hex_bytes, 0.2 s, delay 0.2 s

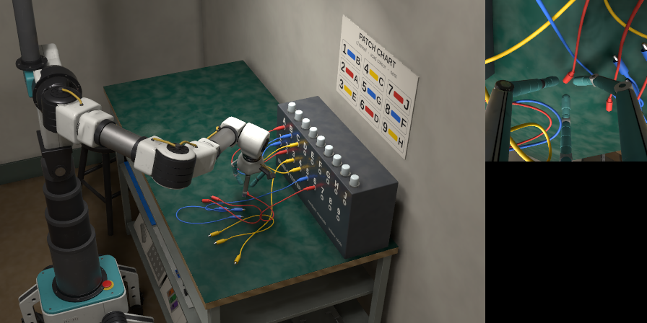R 10 1449 1841, -8 91 40, -94 7 -34, 28, tips 0 -20 199, 17 10 199, -18 10 200. Base. Camera 1489, 0 59 81, 100 0 0

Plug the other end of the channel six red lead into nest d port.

85181387B7FB7FF7F3D6A800800800800800800800800800800800800
